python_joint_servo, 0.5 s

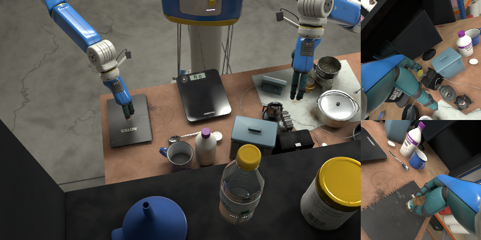R joints 54 81 -63 121 -112 44 -153, 524 -215 79, 0 0 -100, 84 54 0, 24, tips 15 26 124, 21 64 126, 4 65 125. L joints 33 71 3 124 70 -100 39, 497 320 278, 0 0 -100, -100 0 0, 96, tips 15 12 123, 21 -106 124, 4 -106 125. Torso joints 615. Base. Camera 1205 123 1154, -52 -11 -85, -14 99 -5
right.servo_j([0.936, 1.421, -1.102, 2.111, -1.960, 0.773, -2.662])
right.gripper.move(0.024)
right.move_thumb(0.015, 0.026, 0.124)
right.move_index(0.021, 0.064, 0.126)
right.move_middle(0.004, 0.065, 0.125)
left.servo_j([0.570, 1.243, 0.056, 2.157, 1.221, -1.744, 0.688])
left.gripper.move(0.096)
left.move_thumb(0.015, 0.012, 0.123)
left.move_index(0.021, -0.106, 0.124)
left.move_middle(0.004, -0.106, 0.125)
torso.move(0.615)
base.move(0.000, 0.000, 0.000)

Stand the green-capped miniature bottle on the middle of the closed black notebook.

right.servo_j([0.917, 1.407, -1.111, 2.104, -1.994, 0.760, -2.651])
right.gripper.move(0.026)
right.move_thumb(0.015, 0.023, 0.124)
right.move_index(0.021, 0.066, 0.126)
right.move_middle(0.004, 0.067, 0.125)
